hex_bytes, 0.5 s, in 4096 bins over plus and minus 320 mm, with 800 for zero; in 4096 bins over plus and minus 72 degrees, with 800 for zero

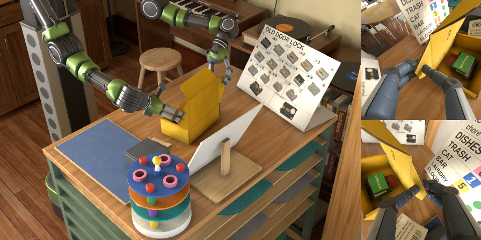R -38 1000 1358, 82 56 12, 32 -27 -91, 0, tips 0 -10 144, 12 5 145, -12 7 146. L 132 1002 1587, 13 56 -82, -96 27 4, 0, tips 0 9 144, 12 -6 146, -12 -8 146. Base. Camera 1160, -2 60 80, 100 4 0

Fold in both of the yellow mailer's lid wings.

8047717D56D0804941FFF8008008008008008008008008008038927CF9328046BEFFF800800800800800800800800800800800800
